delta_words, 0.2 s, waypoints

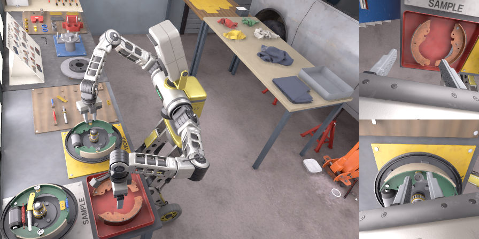R -272 1042 1021, 0 100 0, 80 0 60, 32. L -62 959 561, 0 100 0, -31 0 95, 90. Base. Camera 1165, 13 68 72, 98 -18 0

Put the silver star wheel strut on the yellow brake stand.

R left 6 up 11 away 3 ccw 7 L right 0 B500500500
